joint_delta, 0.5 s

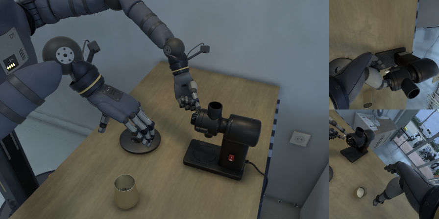R joints 77 52 -54 108 -119 92 -134, 568 -253 287, 0 0 -100, 100 0 0, 96, tips 15 -12 123, 21 106 124, 4 106 125, -13 107 122, -28 104 102. L joints 102 15 -127 62 -51 34 -43, 732 13 171, 42 -84 -34, -9 -41 91, 26, tips 14 -18 125, 15 -74 125, 7 -43 74, -10 -41 66, -21 -39 59. Torso joints 730. Base. Camera 730 -697 717, -12 78 -61, 99 17 1

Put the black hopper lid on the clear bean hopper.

R499500500498500498498500 L541557480615447468561498t501498500i500500500m500500500r500501500l501500500 B500500500
